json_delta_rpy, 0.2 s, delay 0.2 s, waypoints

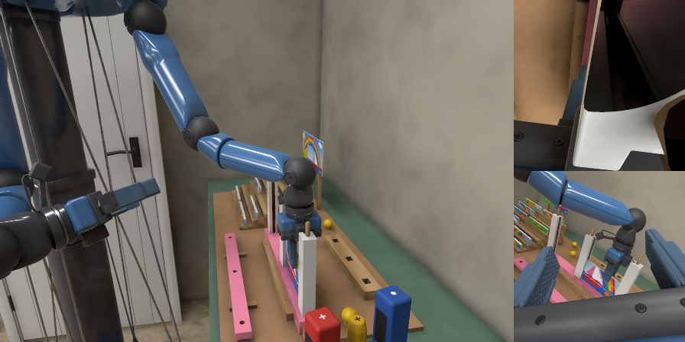R 403 -135 374, 21 98 7, 85 -22 48, 94. L 587 148 135, 0 0 -100, -77 -64 0, 20. Base. Camera 873 -495 581, -50 81 -29, 86 52 -3

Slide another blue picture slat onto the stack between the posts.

{"right": {"position": {"x": -0.8, "y": 0.9, "z": -0.7}}, "left": {"position": {"x": 0.0, "y": 0.0, "z": 30.0}, "rotation": {"roll": -0.4, "pitch": 0.1, "yaw": -0.1}}}
